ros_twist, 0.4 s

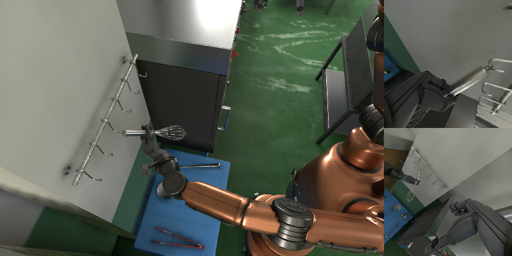R 474 -194 1815, 0 0 -100, 100 0 0, 81, tips 13 -10 103, 18 89 104, 3 90 105, -11 90 102. L 785 28 1498, 40 -82 41, -59 11 80, 0, tips 13 -32 103, 19 -43 105, 4 -42 103, -10 -47 101. Camera 551 364 2175, 12 -48 -87, -97 -23 0

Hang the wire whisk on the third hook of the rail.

right_twist: {linear: {x: 0.000, y: 0.000, z: 0.000}, angular: {x: 0.00, y: 0.00, z: 0.00}}
right_gripper: {position: 0.081}
right_thumb: {thumb_x: 0.000, thumb_y: 0.000, thumb_z: 0.000}
right_index: {index_x: 0.000, index_y: 0.000, index_z: 0.000}
right_middle: {middle_x: 0.000, middle_y: 0.000, middle_z: 0.000}
right_ring: {ring_x: 0.000, ring_y: 0.000, ring_z: 0.000}
left_twist: {linear: {x: 0.051, y: 0.016, z: -0.042}, angular: {x: 0.33, y: -0.48, z: 0.22}}
left_gripper: {position: 0.000}
left_thumb: {thumb_x: 0.000, thumb_y: 0.000, thumb_z: 0.000}
left_index: {index_x: 0.000, index_y: 0.000, index_z: 0.000}
left_middle: {middle_x: 0.000, middle_y: 0.000, middle_z: 0.000}
left_ring: {ring_x: 0.000, ring_y: 0.000, ring_z: 0.000}
